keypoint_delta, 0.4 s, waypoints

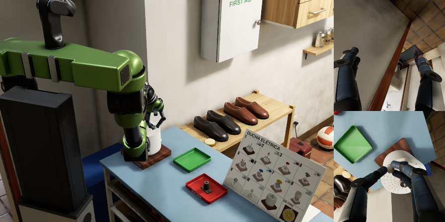R -79 1034 1690, -2 100 1, -98 -1 -19, 8, tips 0 -13 145, 12 12 147, -12 13 146. L -855 1017 1924, -21 88 43, -37 33 -87, 126, tips 0 75 145, 12 -74 147, -12 -74 147. Base. Camera 2129, -1 49 87, 100 2 0

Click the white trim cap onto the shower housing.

R447485569489500500505500501t500506498i500494497m500493497 L500500500 B500500500
